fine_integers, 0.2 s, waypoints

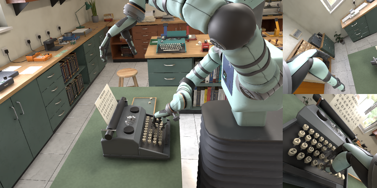R 374 -32 74, 9 -2 -100, 96 -28 9, 11, tips 13 23 105, 13 56 105, 6 36 62. L 466 241 545, 0 0 -100, -87 -50 0, 81, tips 13 10 103, 18 -89 104, 3 -90 105. Base. Camera 306 888 746, 14 -88 -46, -99 -12 -7
37385,-3174,7358,24557,18458,917,1058,1307,2284,10463,1273,5582,10488,560,3624,6191,46640,24075,54478,27207,-15680,2,8060,1270,1030,10332,1783,-8902,10426,343,-8952,10525,0,0,0

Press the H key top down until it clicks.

37247,-3214,6246,24679,18563,649,1104,1321,2265,10466,1302,5573,10554,556,3677,6174,46869,24077,54426,27207,-15676,-40,8060,1269,1030,10332,1784,-8903,10426,343,-8952,10525,8,7,2
